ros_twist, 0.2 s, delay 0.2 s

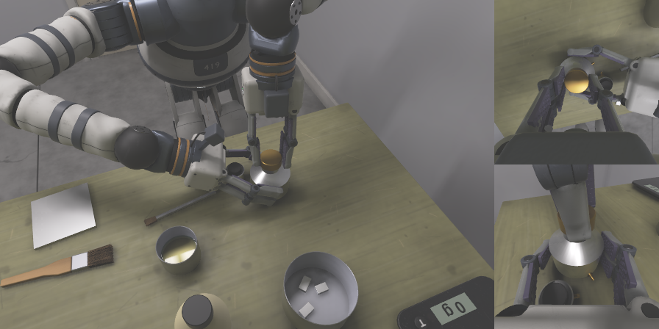R 501 -15 29, 28 87 -42, 95 -31 -1, 70. L 501 -11 92, 18 -6 -98, -25 -97 2, 36. Camera 842 -169 524, -60 20 -78, 35 94 -3

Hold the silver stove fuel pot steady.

right_twist: {linear: {x: 0.000, y: 0.000, z: 0.000}, angular: {x: 0.00, y: 0.00, z: 0.00}}
right_gripper: {position: 0.061}
left_twist: {linear: {x: 0.000, y: 0.000, z: 0.000}, angular: {x: 0.00, y: 0.00, z: 0.00}}
left_gripper: {position: 0.033}
